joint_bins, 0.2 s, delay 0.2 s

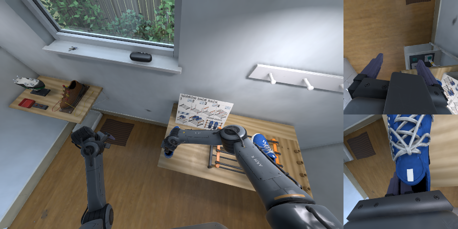R joints 56 10 -109 73 -42 -23 -11, 397 17 892, 9 19 -98, -39 -89 -21, 9. L joints 2 9 9 106 25 -111 19, 420 379 1070, 0 0 -100, 78 -62 0, 94. Torso joints 678. Base. Camera 222 -7 1791, 45 -5 -89, -12 -99 0

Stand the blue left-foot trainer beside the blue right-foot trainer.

144 140 134 161 106 126 150 0 128 128 128 129 128 127 128 255 127 128 128 128
